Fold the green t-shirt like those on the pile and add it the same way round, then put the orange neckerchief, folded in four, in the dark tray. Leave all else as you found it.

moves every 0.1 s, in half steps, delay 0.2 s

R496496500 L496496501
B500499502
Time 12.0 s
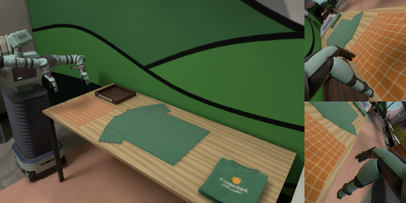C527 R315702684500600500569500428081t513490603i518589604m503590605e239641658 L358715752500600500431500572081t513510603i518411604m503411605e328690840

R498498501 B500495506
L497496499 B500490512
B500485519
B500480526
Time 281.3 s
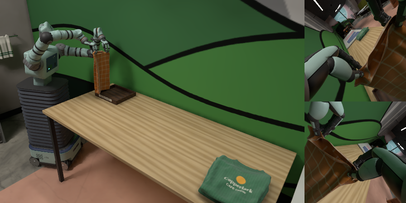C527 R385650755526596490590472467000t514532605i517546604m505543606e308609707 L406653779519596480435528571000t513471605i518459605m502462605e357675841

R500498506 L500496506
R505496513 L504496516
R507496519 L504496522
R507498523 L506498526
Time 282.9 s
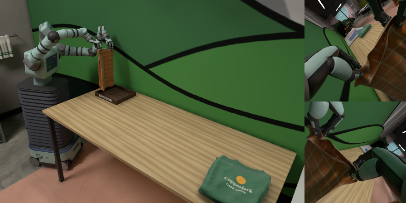C527 R392650775526596491591472468000t514533605i517546604m505543606e315611726 L412653800519596480433527569000t513471605i518459605m502462605e356676852

R498516516 L498516516
R496518512 L495516515
R497516508 L495516510
R496512506 L497512508
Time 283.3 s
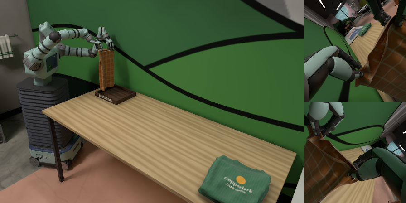C527 R392653779527596491591472468000t514532605i517546604m505543606e316613729 L412656804519596480433527569000t513471605i518459605m502462605e355680855

R496506501
L496498500
Lm502506497
hold
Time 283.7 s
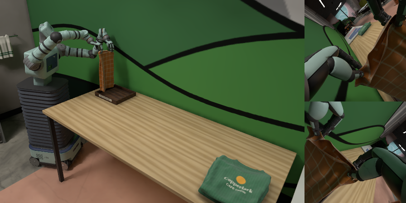C527 R392656781527596491591472468000t514532605i517546604m505543606e317613730 L412659806519596480433527569000t513471605i518459605m502462605e355681856

hold
hold
hold
hold
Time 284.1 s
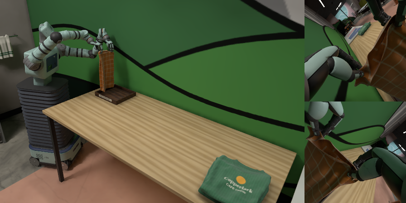C527 R392656781527596491591472468000t514532605i517546604m505543606e317613730 L412659806519596480433527569000t513471605i518459605m504461605e355681857

hold
hold
R500504494 L500504496
R505514492 L505512492
R508518488 L508518488
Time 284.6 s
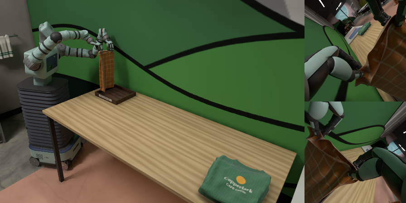C527 R392656781527596491591472468000t514532605i517546604m505543606e317613730 L412659806519596480433527569000t513471605i518459605m504461605e355681857

R510520487 L510520487499500498500
R513522484 L512522487
R514524482499500498500 L513522484497500497500
R516524481498500494500 L515524483496500495500
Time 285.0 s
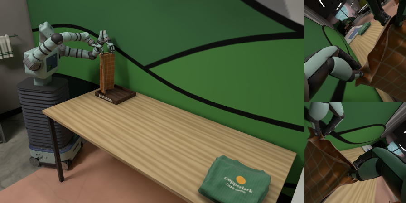C527 R394661779527596491591472468000t514532605i517546604m505543606e318615729 L414664804519596480434528569000t513471605i518459605m504461605e355684855

R519526478498500494500 L519526482496500495500
R521528477498500494500 L521526481496500495500
R523530476500500494500 L522528479496500495500
R523532476499500492500 L522530479495500493500
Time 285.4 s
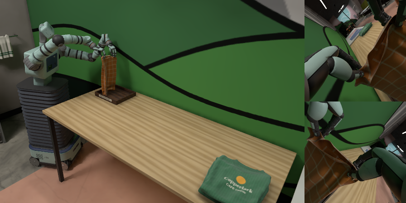C527 R399667775530595489590469469000t514533605i517546604m505543606e321618727 L419670800522595477434532568000t513471605i518459605m504461605e354689852

R522532474496500491500 L522530479495500493500
R522534474496500491500 L522532479495500493500
R523534476496500491500 L524534478493500492500e492524475
R525534475496500491500 L524534478493500492500e492522475
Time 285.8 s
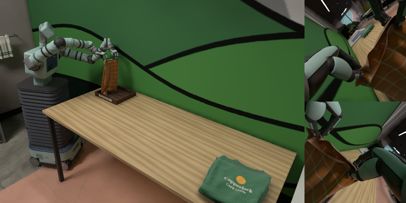C527 R405675770536593487587462470000t514533605i517546604m505543606e325624724 L425678794526593473436537567000t513471605i518459605m504461605e352695848

R525534475499500492500 L524534478493500494500e494518479
R522536474498500490500 L524534478495500493500
R522536474496500491500 L524534478495500491500
R523534476496500491500 L522532479493500492500
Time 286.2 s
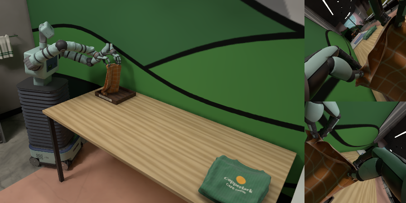C527 R411682766541590486585457470000t514533605i517546604m505543606e327628724 L431686790529590469438543565000t513471605i518459605m504461605e351698844

R521534477498500490500 L521532481493498492500m500507496
R521534477498500490500 L521532481493498492500
R522534479496500491500e510524509 L521530481493500492500
R520532479496500491500e513528510 L519530482495500493500
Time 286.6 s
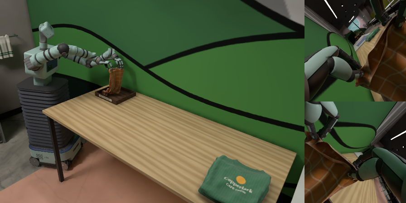C527 R417691760548586484581450471000t514533605i517546604m505543606e331635723 L437695785535586464440550562000t513471605i518459605m504461605e349702840

R516528481497500493500e514532503 L518528485495500493500
R514526482497500493500 L516524485493500494500
R514524482497500493500 L514522486495500493500
R513522484499500492500 L512520487496500495500
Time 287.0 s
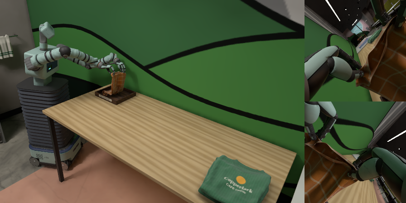C527 R421698757552584482579445473000t514533605i517546604m505543606e332639724 L442701781538583460442555560000t513471605i518459605m503462605e349703838

R511522485 L511518489496500495500
R510518487498500494500 L507516491
R506514489 L505512492499500496500
R502506493
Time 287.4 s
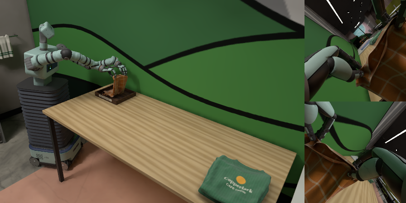C527 R425704754556580480576441474000t514533605i517546604m505543606e334645724 L445707778541581457444559558000t513471605i518459605m503462605e349703834

hold
L496496501
hold
hold
hold
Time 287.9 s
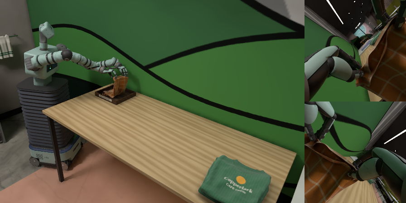C527 R426705753557580480576440474000t514533605i517546604m505543606e335646724 L446708778542580457445560558000t513471605i518459605m503462605e349703834

hold
R492488501 L491486504501500502500
R489480504501502502500 L488476507501498502500
R486474508501502504500 L485472510503498501500
R484470508501500504500 L483470511503500503500
R482468509502502506500 L483466511504500505500
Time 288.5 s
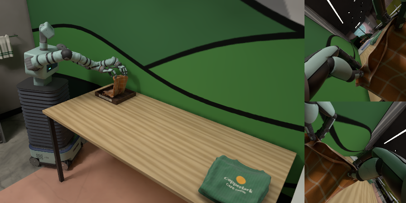C527 R425702754556581480576441473000t514533605i517546604m505543606e334643724 L445705779541581458444559558000t513471605i518459605m503462605e349703835

R481464512502502506500 L481464512504498505500
R480462514502500506500 L480462514506498504500
R480460514502502506500 L478460515506498504500
R477458513503502507500 L476456516504498505500
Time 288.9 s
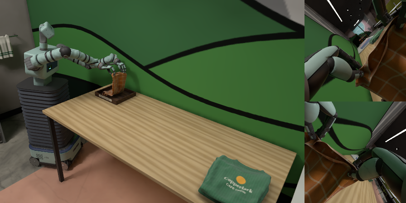C527 R422697756553583481578444472000t514533605i517546604m505543606e332639724 L442699781539583460442556559000t513471605i518459605m503462605e349703837

R476458516503502507500 L475454518505498507500
R477454518503502507500 L475452518507498506500
R474452516503502507500 L473450519507498506500
R472452517503502507500 L473448519507498506500
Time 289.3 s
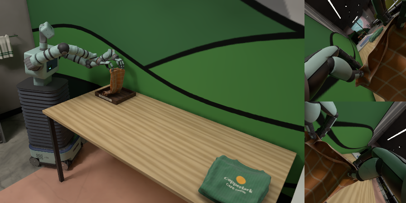C527 R417688760548586482580449470000t514533605i517546604m505543606e329632725 L437691785537586464438552560000t513471605i518459605m503462605e350702840

R473450519504502509500 L470448518507498506500
R473448519504502509500 L471446520507498506500
R470446518503502507500 L471442520507498506500
R470442518503502507500 L471438520507498506500
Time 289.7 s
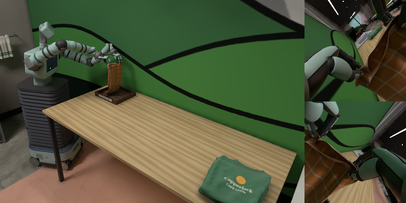C527 R412678765542589483583455468000t514533605i517546604m505543606e326626726 L432681789534589469435546561000t513471605i518459605m503462605e352698843

R471440520503502507500 L471438520505498509500e511460500
R471442520503502507500 L469440520505498509500
R471446520503502507500 L469442520507498506500
R469450520503502507500 L467446521507500506500
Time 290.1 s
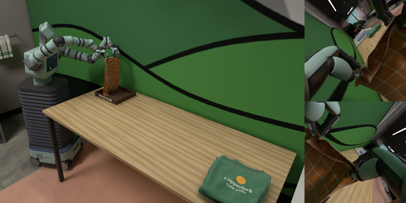C527 R405665770536592485585461465000t514533605i517546604m505543606e320618729 L425667794529592473432539562000t513471605i518459605m503462605e355688845

R467454521505502507500 L466452524507500506500
R466460524505502507500 L464460525507498506500
R464466525503500507500 L463466527507498506500
R460472529503500507500 L460470529505500507500
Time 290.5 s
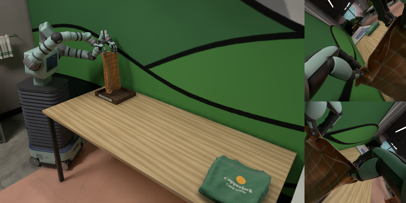C527 R400656775531594487587466463000t514533605i517546604m505543606e317614731 L420658799525594477430534563000t513471605i518459605m503462605e356682847

R457476532503500507500 L457474532505500507500
R457480532502500506500 L455480533507500506500
R456486530502500506500 L455486533507500506500
R458496529503500507500 L457494532505500507500e493498533
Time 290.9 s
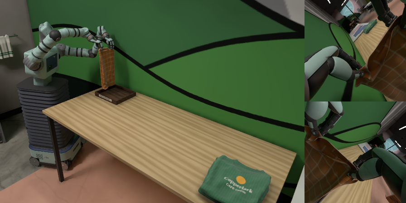C527 R391650781526596489588472462000t514533605i517546604m505543606e313610735 L412652806522596481428529563000t513471605i518459605m503462605e356678853

R460506529503500507500 L458504529
R466516522 L466516524504502505500
R474522516501500504500 L474524516504500505500
R484526508 L482526509503500503500
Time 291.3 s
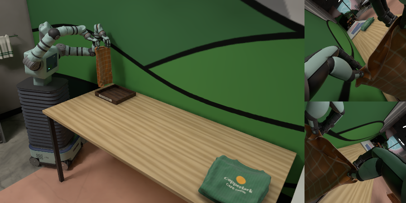C527 R381650790521597491590477462000t514532605i517546604m505543606e310608739 L401652814518597485427524564000t513471605i518459605m503462605e354678864

R490530502 L491528504
R495530498 L496530500
R495528498e518516497 L496530500e494534496
R496526500 L496528500e495532493
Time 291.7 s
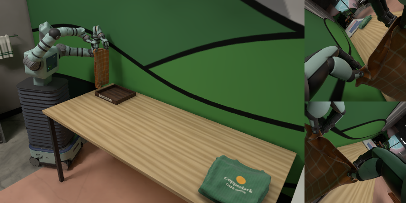C527 R379657792520598491590479462000t514532605i517546604m505543606e312610739 L399659816517598486427521564000t513471605i518459605m503462605e352684867

R497524499 L496524500e494528496
R497512497 L496512500
R495502498
hold
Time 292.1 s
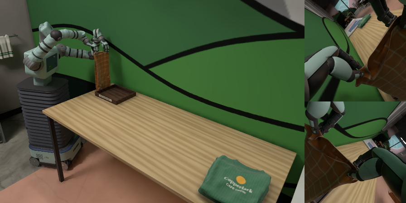C527 R379663792520598491590479462000t514532605i517546604m505543606e314612739 L399665817516598486427521564000t513471605i518459605m503462605e351689867

hold
hold
hold
hold
